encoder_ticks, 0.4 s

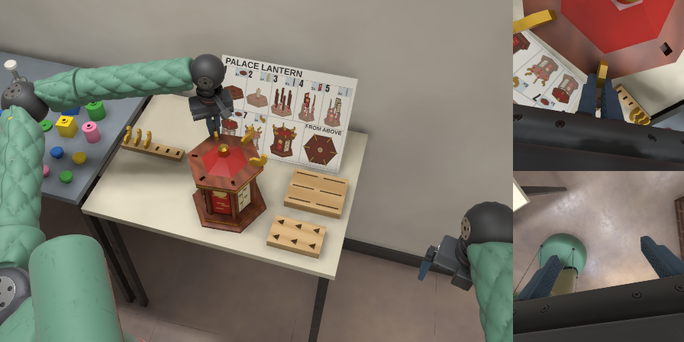R joints 15 113 6 118 120 -97 28, 510 -537 340, 0 0 -100, 0 -100 0, 110. L joints 100 44 -84 107 100 -101 -68, 731 167 221, 1 1 -100, -74 67 0, 8. Torso joints 466. Base. Camera -48 -439 1236, 54 33 -78, 50 -87 -2
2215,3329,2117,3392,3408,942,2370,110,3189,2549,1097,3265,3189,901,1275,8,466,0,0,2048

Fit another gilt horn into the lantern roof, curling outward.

2215,3329,2117,3392,3408,942,2370,110,3184,2551,1096,3267,3184,905,1275,0,466,0,0,2048
